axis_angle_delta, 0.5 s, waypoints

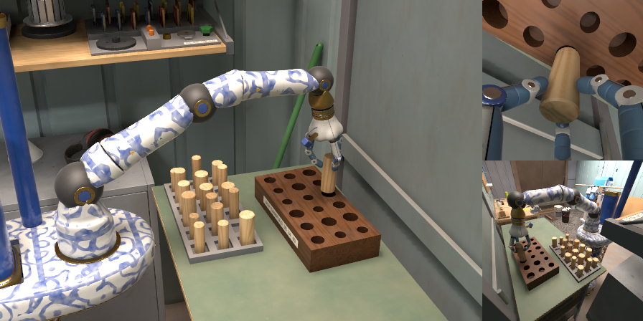R 735 12 172, 19 -1 -98, 1 100 0, 35, tips 0 -26 146, 22 13 146, -22 12 146. Base. Camera -35 -1300 989, 32 82 -48, 93 -36 0

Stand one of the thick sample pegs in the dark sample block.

position: 0.2 0.0 -2.1; rotation: 0.03 -1.00 0.02 1.5; gripper: 2.0; thumb: 0.0 1.0 -0.3; index: -1.2 -0.7 -0.5; middle: 1.2 -0.7 -0.5
base: 0.0 0.0 0.0
